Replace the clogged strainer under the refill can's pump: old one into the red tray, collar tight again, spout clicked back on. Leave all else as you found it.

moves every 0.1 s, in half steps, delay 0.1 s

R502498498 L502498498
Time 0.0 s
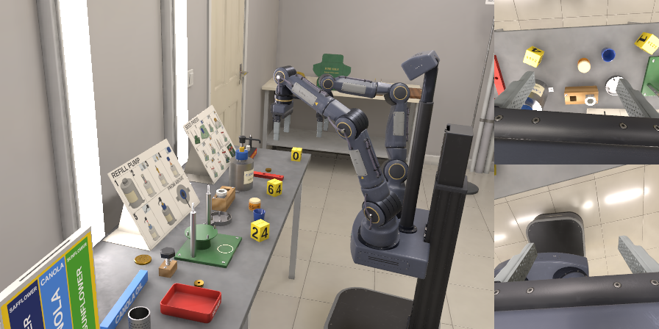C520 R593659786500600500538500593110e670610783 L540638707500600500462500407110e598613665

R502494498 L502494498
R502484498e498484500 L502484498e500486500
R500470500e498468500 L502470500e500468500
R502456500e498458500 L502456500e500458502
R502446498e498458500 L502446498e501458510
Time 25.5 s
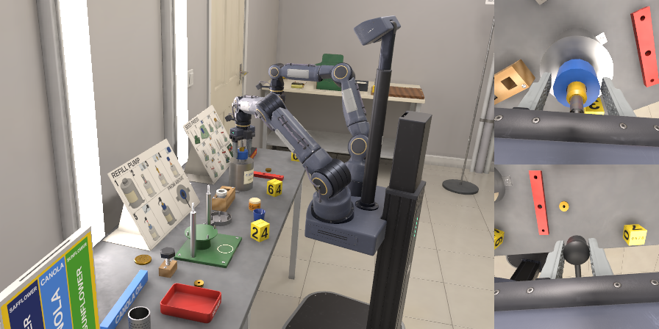C520 R540655823500600500524500597031e611592789 L502681766500600500573500568066e528608693

L502498498500500500460
L502498498500500500490
L502498498500490500490
L502498498500450500490
L502498498500412500500
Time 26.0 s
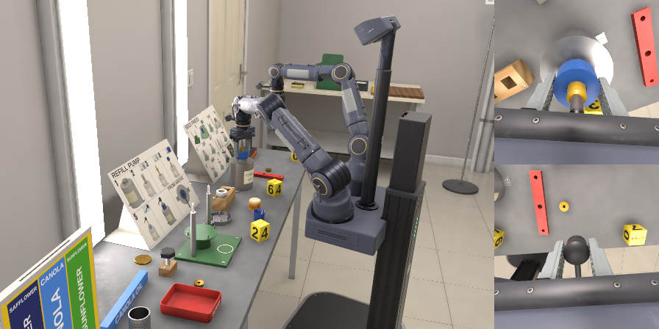C520 R540655823500600500524500597031e611592789 L502681766500600500571500570055e528608693

L502498498500394500500
L502498498500388500500
L500498498500390500500
L500498498500392500500
L500496498500388500500
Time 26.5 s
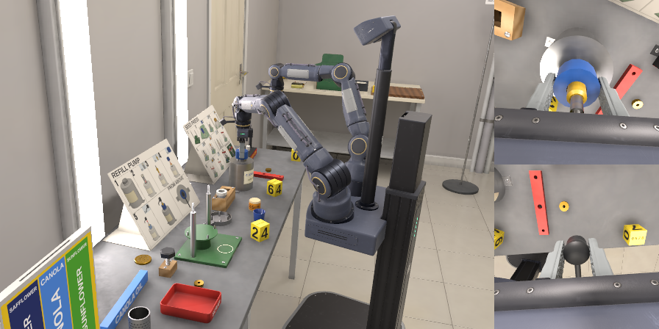C520 R540655823500600500524500597031e611592789 L502681766500600500489500599055e532605695

L502496498500390500500
L502496498500388500500
L502496496500392500500
L502496496500392500500
L502496496500388500500
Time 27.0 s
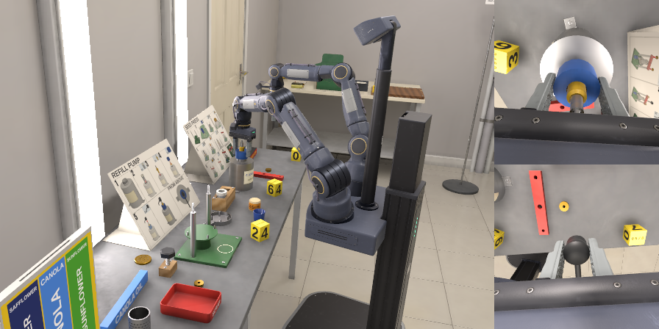C520 R540655823500600500524500597031e611592789 L502681766500600500410500544055e538603698

L502496496500388500500e524500520
L502496496500388498500
L502496496500388500500
L502496496500390500500
L502496496500388498500
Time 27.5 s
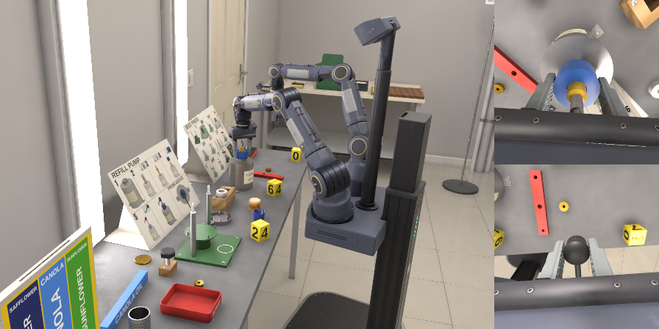C520 R540655823500600500524500597031e611592789 L502681766500600500415500447055e544602702

L502496496500390500500
L502496496500390500500
L502494496500388500500
L504494496500388500500
L504494498500398500500
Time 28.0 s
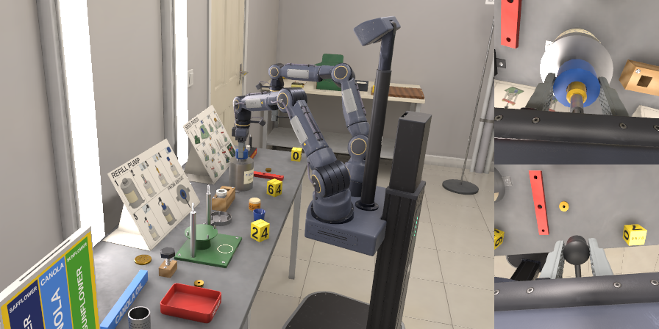C520 R540655823500600500524500597031e611592789 L502681766500600500499500400055e549602706

L504494498500438500500
hold
hold
L502498498500500500500
hold
hold
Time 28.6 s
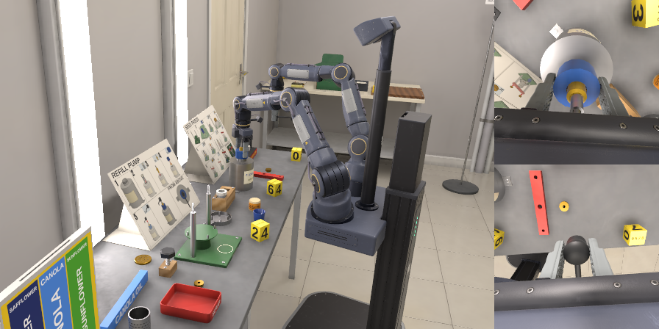C520 R540654823500600500524500597031e611592789 L502681766500600500546500411055e552603708

hold
hold
L500498498500500500500
hold
hold
hold
L502498498500500500511
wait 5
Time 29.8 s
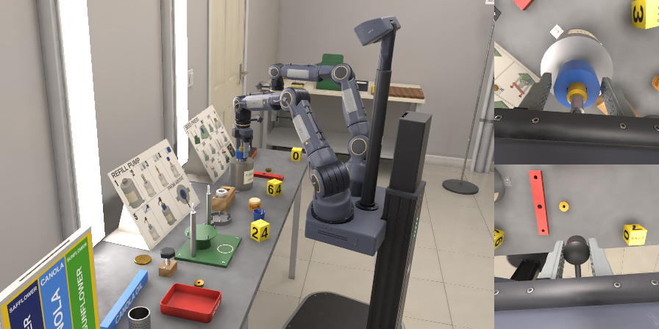C520 R540655823500600500524500597031e611592789 L502680766500600500546500411066e552603708

L500498496500516500500
L500498496500556500500
L502496496500592500500
L502496496500608500500
L500498498502612498500
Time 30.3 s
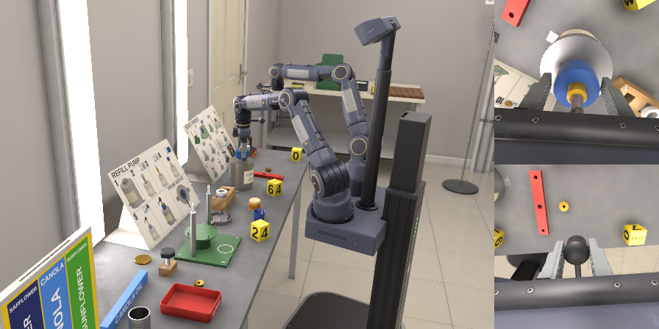C520 R540655823500600500524500597031e611592789 L502680766500600500512500401066e550602706

L500500498500612498500
L500498498500610500500
L502498498500610500500
L500498496502610500500
L500500496502610500500
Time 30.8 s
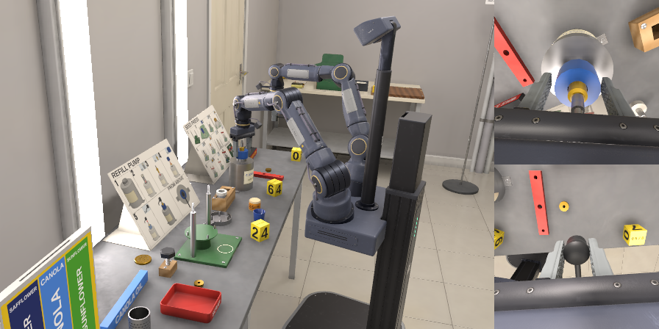C520 R540655823500600500524500597031e611592789 L502680766500600500422500437066e543602702

L502500498500610500500
L502500498500610500500
L500498498500608500500
L500498496500610500500
L500498496500610500500
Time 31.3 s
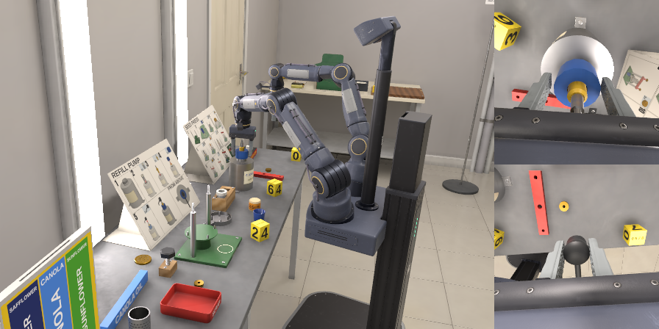C520 R540655823500600500524500597031e611592789 L502680766500600500405500532066e538604698

L502500496500610500500
L500500498502612500500
L500500498502612500500
L500498498500612500500e486508495
L502498498500610500500
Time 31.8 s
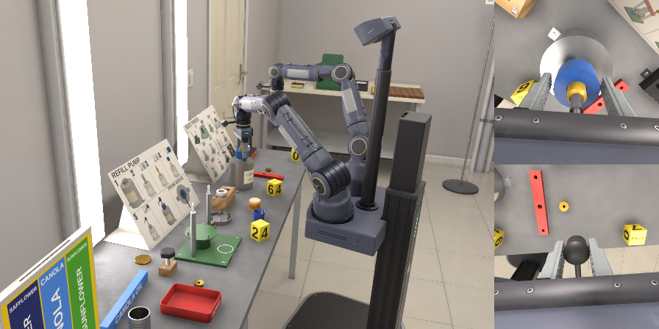C520 R540655823500600500524500597031e611592789 L502681766500600500477500597066e532606695

L502498498500608500500
L500500496500610500500
L500500498502596500500
L500500498502558500500
L502498498
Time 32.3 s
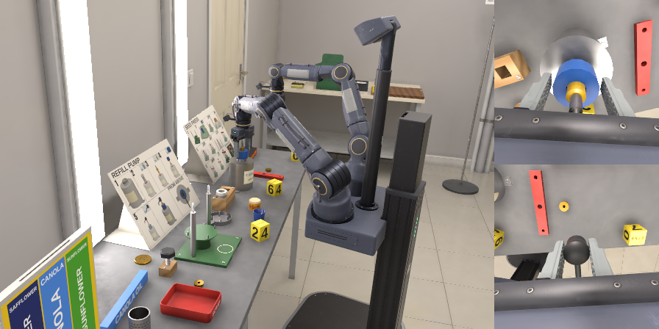C520 R540655823500600500524500597031e611592789 L502681766500600500567500574066e528608693

L502498498500502500500
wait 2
L500498496500500500460
L500498496500500500460
L500498498500500500460
L500498498
hold
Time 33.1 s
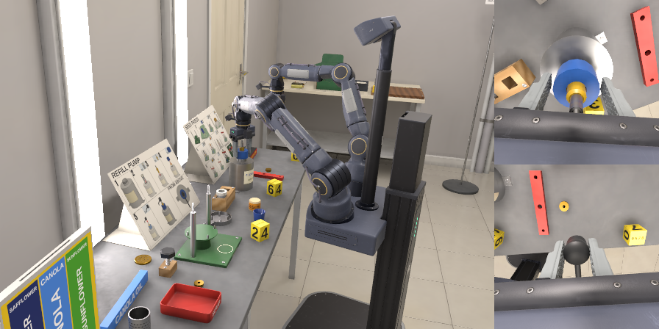C520 R540655823500600500524500597031e611592789 L502681766500600500573500568066e528608693

L502498498500500500490
L502498498500486500490
L502498498500446500490
L502498498500410500500
L502498498500392500500
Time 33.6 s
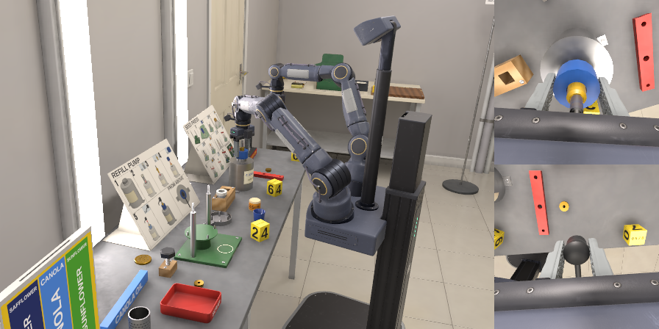C520 R540655823500600500524500597031e611592789 L502681766500600500561500579055e529608693

L502498498500390500500
L502498498500390500500
L502496498500388500500
L502496498500390500500
L502496498500390500500
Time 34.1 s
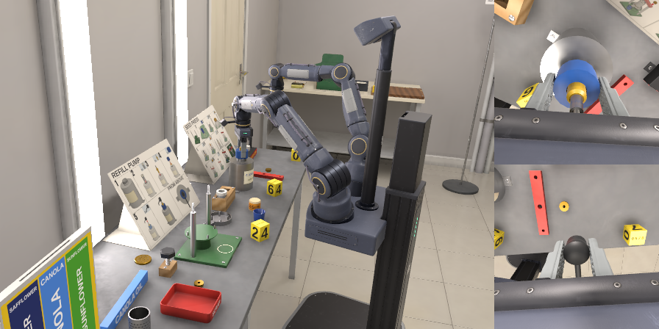C520 R540655823500600500524500597031e611592789 L502681766500600500467500594055e533605696

L502496498500388500500
L502496498500392500500
L502496498500390500500
L502496498500390500500
L502496498500388500500
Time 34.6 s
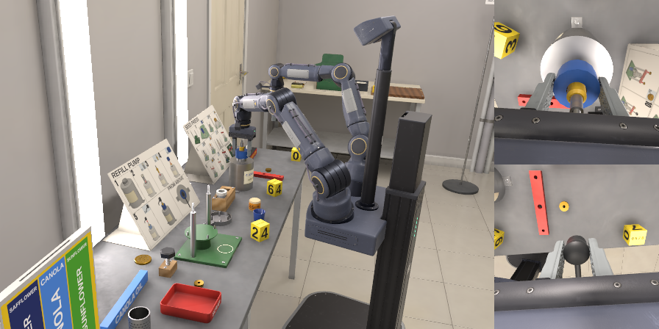C520 R540655823500600500524500597031e611592789 L502680766500600500403500523055e538603698

L502496498500390500500
L502496498500388500500
L502496498500392500500
L502494498500388500500
L502494498500388500500e524504522
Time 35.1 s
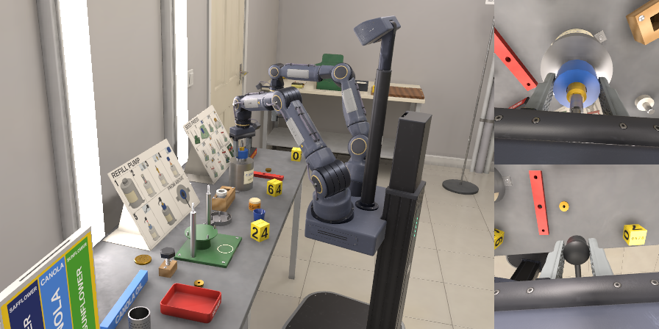C520 R540655823500600500524500597031e611592789 L502680766500600500429500430055e544602702

L502494498500388500500
L502494498500390500500
L502494498500390498500
L502494498500404498500
L500494498500444500500
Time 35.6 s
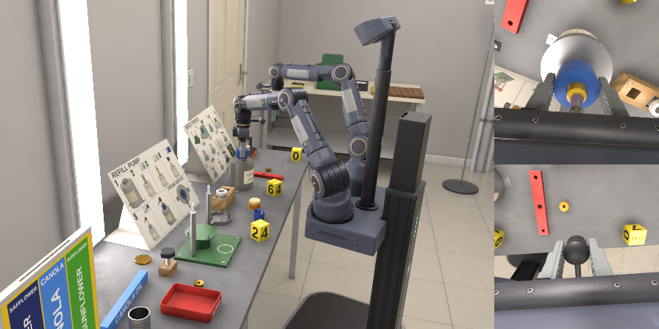C520 R540655823500600500524500597031e611592789 L502680766500600500522500402055e550602706

L500494498500482500500
hold
L500494496500500500500
hold
hold
L500498498
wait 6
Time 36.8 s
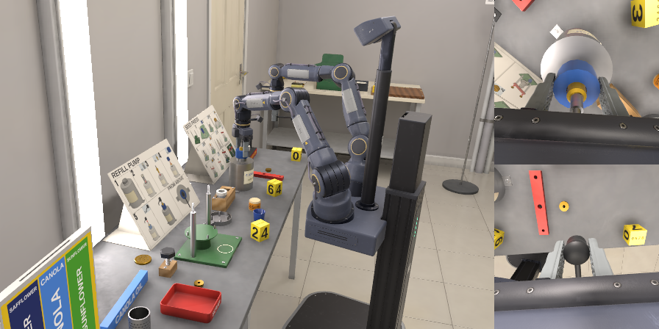C520 R540655823500600500524500597031e611592789 L502680766500600500545500411055e551602707

hold
L500498498500500500511
hold
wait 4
L502500496500502500500
L502498496500536500500
